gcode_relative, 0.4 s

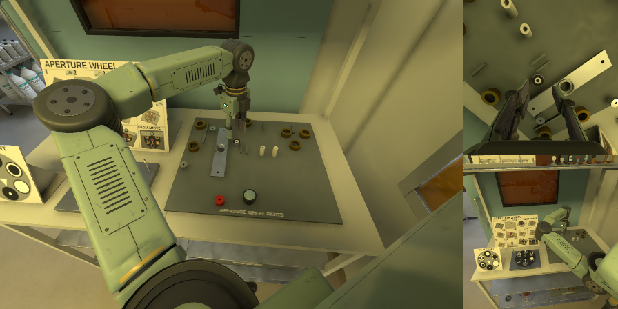R 667 -292 880, 0 1 -100, -34 94 0, 43. Base. Camera 225 -38 1310, 59 -32 -74, -48 -88 0

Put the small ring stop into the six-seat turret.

G91 G1 X-0.9 Y-7.0 Z-7.2 A-0.3 B0.2 C4.2 S43.2
